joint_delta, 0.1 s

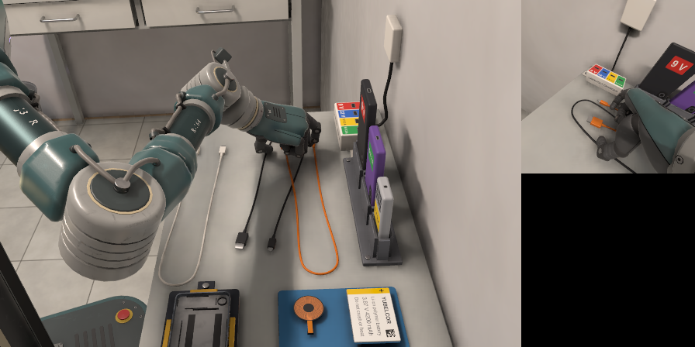R joints 54 60 -74 121 24 -63 94, 529 -146 11, 18 27 -95, 96 -27 10, 38, tips 15 10 115, 15 84 116, 6 43 74, -10 40 66, -22 39 59. Torso joints 682. Base. Camera 253 -896 597, 22 75 -63, 94 -33 -6

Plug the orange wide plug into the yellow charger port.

R494496499513489487510502t500499500i500500500m500500500r500500500l501500500 B500500500
